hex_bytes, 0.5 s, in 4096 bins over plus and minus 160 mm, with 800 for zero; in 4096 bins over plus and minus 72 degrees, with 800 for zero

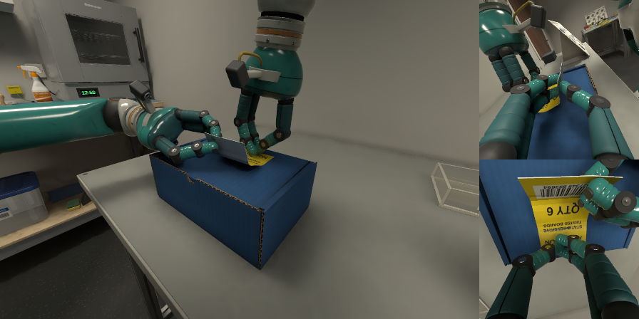R 32 110 302, -11 98 13, -77 -17 62, 0, tips 0 -2 144, 12 2 146, -12 4 146. L -42 93 270, 86 9 -51, -48 46 -75, 0, tips 0 8 145, 12 -6 146, -12 -4 146. Base. Head 51 24. Camera 1066, 0 41 91, 100 0 0

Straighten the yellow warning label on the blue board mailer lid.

7F17F7803800800800FFF8007F48018008108048008008007F37F380F800800800FFF800800800800800800800800800800800800800800
